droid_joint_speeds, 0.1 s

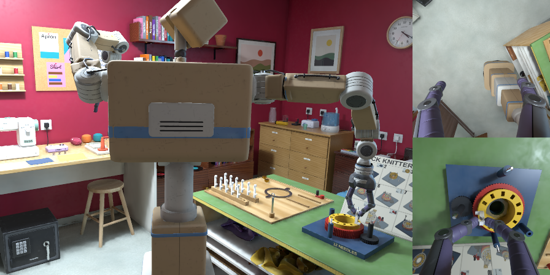R joints 81 122 -126 89 -45 6 26, -17 -655 895, 2 1 -100, 86 52 2, 7, tips 0 -12 145, 0 12 146. L joints 129 20 -126 72 -83 40 -137, 453 279 1205, 0 0 -100, 0 -100 0, 126, tips 0 75 146, 0 -74 147. Torso joints 618. Base. Camera -1109 48 1380, 97 -12 -19, -12 -99 2

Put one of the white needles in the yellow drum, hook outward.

[0.00, 0.00, 0.00, -0.01, 0.00, 0.01, 0.00, 0.95, 0.000, -0.041, 0.010, 0.000, 0.041, 0.011, 0.00, 0.00, 0.00, 0.00, 0.00, 0.00, 0.00, 0.00, 0.000, 0.000, 0.000, 0.000, 0.000, 0.000, 0.000, 0.000, 0.000, 0.00]
